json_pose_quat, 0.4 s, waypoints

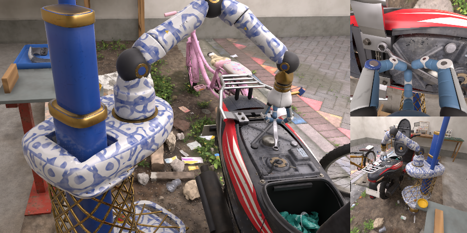R 458 -342 58, 13 8 -99, -86 -48 -15, 12, tips 0 -13 129, 14 7 132, -12 6 133. Base. Camera -671 -775 705, 68 55 -49, 64 -76 3
{"arm": {"position": [0.458, -0.342, 0.058], "rotation": [0.066, -0.860, 0.504, -0.035], "gripper": 0.012, "thumb": [0.000, -0.013, 0.129], "index": [0.014, 0.007, 0.132], "middle": [-0.012, 0.006, 0.133]}, "base": [0.000, 0.000, 0.000]}

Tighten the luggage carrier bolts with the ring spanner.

{"arm": {"position": [0.461, -0.340, 0.058], "rotation": [0.065, -0.860, 0.504, -0.035], "gripper": 0.008, "thumb": [0.000, -0.014, 0.131], "index": [0.010, 0.006, 0.130], "middle": [-0.008, 0.005, 0.130]}, "base": [0.000, 0.001, 0.001]}
